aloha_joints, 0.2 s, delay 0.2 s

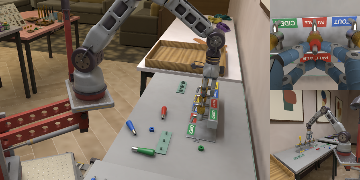R joints 34 32 94 0 53 -89, 796 -330 149, 1 0 -100, 58 82 0, 16, tips 18 -15 146, 18 16 146, -18 7 142, -18 -7 142. Torso joints 316. Base. Camera 130 -1254 700, 29 85 -45, 95 -31 2
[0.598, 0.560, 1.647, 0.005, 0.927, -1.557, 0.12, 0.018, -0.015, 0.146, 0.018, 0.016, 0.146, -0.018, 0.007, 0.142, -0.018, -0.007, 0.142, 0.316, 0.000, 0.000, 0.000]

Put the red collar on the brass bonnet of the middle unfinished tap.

[0.598, 0.564, 1.651, 0.005, 0.918, -1.557, 0.01, 0.018, -0.007, 0.143, 0.018, 0.005, 0.142, -0.018, 0.005, 0.141, -0.018, -0.004, 0.141, 0.316, 0.000, 0.000, 0.000]
